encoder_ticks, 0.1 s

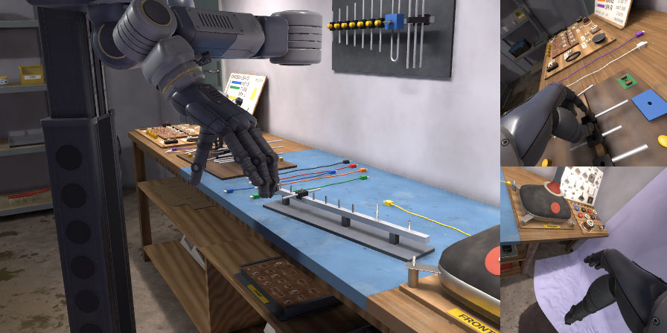R joints 5 88 86 124 -55 -104 -103, 291 -459 264, 0 0 -100, 94 -34 0, 96, tips 15 -12 123, 21 106 124, 4 106 125, -13 107 122, -28 104 102. L joints 92 48 -10 39 -14 -51 50, 69 849 48, 12 13 -98, 56 -83 -4, 13, tips 15 -27 124, 16 -67 126, 6 -43 74, -10 -40 66, -22 -39 59. Torso joints 581. Base. Camera 379 -1115 452, -9 97 -24, 100 8 -4
2101,3054,3032,3458,1424,861,877,96,15,-12,123,21,106,124,4,106,125,-13,107,122,-28,104,102,3097,2593,1932,2487,1894,1473,2612,13,15,-27,124,16,-67,126,6,-43,74,-10,-40,66,-22,-39,59,581,0,0,2048

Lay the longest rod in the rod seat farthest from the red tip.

2101,3054,3032,3458,1424,861,878,96,15,-12,123,21,106,124,4,106,125,-13,107,122,-28,104,102,3097,2598,1932,2467,1891,1489,2617,13,15,-27,124,15,-67,126,6,-43,74,-10,-40,66,-21,-39,60,581,0,0,2048
